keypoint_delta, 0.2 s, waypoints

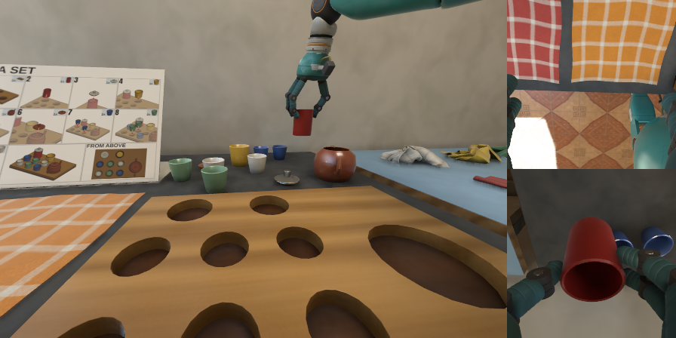R 153 -13 533, -6 96 26, -98 0 -21, 47, tips 0 -32 145, 12 30 147, -12 33 146. L -386 -123 75, 0 100 0, 99 0 10, 126, tips 0 75 145, 12 -74 147, -12 -74 147. Base. Head -6 17. Camera 945, 0 29 96, 100 0 0

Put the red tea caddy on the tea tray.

R473501461479501497510501495t500514497i500491498m500490498 L500500499499500502499500501 B500500500 E500500
